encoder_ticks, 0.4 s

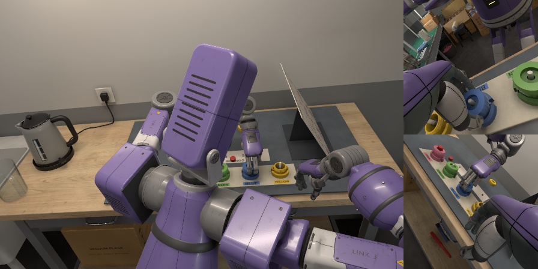R joints 133 87 -94 138 103 -60 -7, 361 -203 125, 0 0 -100, 54 84 0, 32, tips 15 23 125, 23 70 126, 7 70 126, -10 40 66. L joints 126 27 -104 87 136 -78 -91, 444 32 66, 0 -1 -100, 78 63 0, 45, tips 16 -17 124, 24 -77 125, 5 -76 125, -10 -42 56. Torso joints 410. Base. Camera -308 -353 855, 63 50 -59, 54 -83 -12
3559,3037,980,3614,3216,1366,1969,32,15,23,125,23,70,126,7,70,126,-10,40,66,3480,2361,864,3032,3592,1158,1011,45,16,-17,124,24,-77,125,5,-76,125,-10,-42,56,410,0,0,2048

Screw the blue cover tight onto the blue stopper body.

3558,3037,980,3613,3217,1367,1968,32,15,23,125,23,71,126,7,70,126,-10,41,65,3486,2396,863,3078,3582,1224,1101,31,14,-24,123,24,-73,124,6,-73,124,-10,-43,56,410,0,0,2048
